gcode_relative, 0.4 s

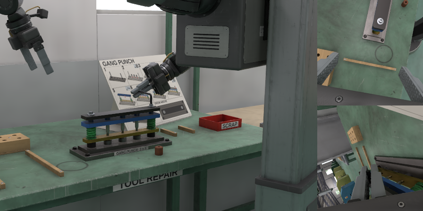R 515 -151 1024, 40 78 -49, -25 -42 -87, 5. L 562 234 1143, -13 -39 -91, -95 32 0, 110. Base. Camera -500 1135 1293, 57 -80 -19, -81 -58 1

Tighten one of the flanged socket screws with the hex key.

T1 G91 G1 X1.5 Y5.4 Z-1.5 A-0.1 B0.1 C3.2 S21.5
M100 (base) -0.1 0.0 -0.1
